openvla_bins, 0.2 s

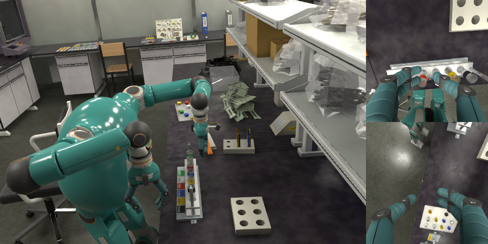R -100 244 934, 9 91 41, 96 -19 21, 42, tips 0 -30 146, 12 29 146, -12 29 147. L 86 129 1391, 8 91 41, -14 42 -90, 23, tips 0 20 146, 12 -19 147, -12 -20 147. Base. Camera 1702, -8 -91 -42

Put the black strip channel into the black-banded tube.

128 128 128 128 128 128 85 128 128 128 128 128 128 128 128 128 149 116 158 129 128 128 46 128 128 128 128 128 128 128 128 128 128 128 128
